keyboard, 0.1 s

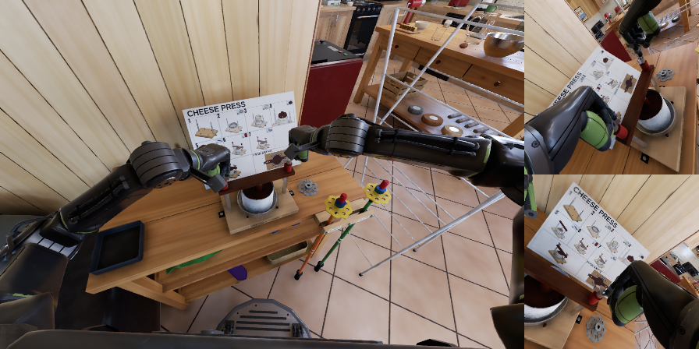R 96 391 415, -7 98 20, -35 -21 91, 0, tips 21 44 80, 17 50 125, 6 43 75, -10 40 66, -22 39 59. L -101 399 346, 10 98 20, -42 22 -88, 0, tips 21 -44 81, 17 -49 125, 6 -44 75, -10 -40 66, -23 -39 60. Base. Head 2 49. Camera 604, 0 75 66, 100 0 0

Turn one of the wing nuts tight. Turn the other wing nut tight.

R> a4 s6 L> a5 s5
